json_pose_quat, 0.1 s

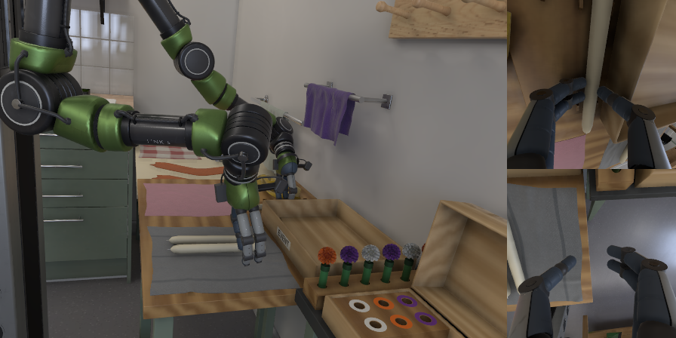R 377 -271 105, 17 -7 -98, 8 -99 9, 45, tips 0 -31 146, 12 31 146, -12 31 146. L 599 143 31, 3 -32 -95, 5 -95 32, 15, tips 0 17 144, 12 -15 146, -12 -16 145. Camera 199 -919 455, 25 93 -28, 97 -23 10
{"right": {"position": [0.377, -0.271, 0.105], "rotation": [0.040, 0.995, 0.043, 0.086], "gripper": 0.045, "thumb": [0.000, -0.031, 0.146], "index": [0.012, 0.031, 0.146], "middle": [-0.012, 0.031, 0.146]}, "left": {"position": [0.599, 0.143, 0.031], "rotation": [0.163, 0.986, 0.027, 0.010], "gripper": 0.015, "thumb": [0.000, 0.017, 0.144], "index": [0.012, -0.015, 0.146], "middle": [-0.012, -0.016, 0.145]}}

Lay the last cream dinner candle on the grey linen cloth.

{"right": {"thumb": [0.000, -0.032, 0.146]}, "left": {"position": [0.599, 0.146, 0.045], "gripper": 0.000, "thumb": [0.000, 0.012, 0.143], "index": [0.012, -0.011, 0.145], "middle": [-0.012, -0.013, 0.144]}}
